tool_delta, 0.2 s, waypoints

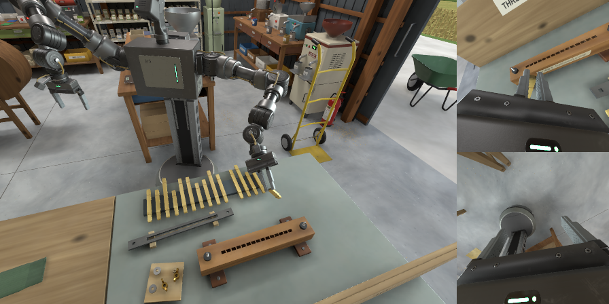R -697 499 841, 0 100 0, -100 0 9, 110. L 165 598 467, 26 49 -83, -84 53 5, 15. Base. Camera 769, 2 67 74, 100 -3 0

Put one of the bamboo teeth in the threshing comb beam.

R500500500 L519462525507516448485 B500500500
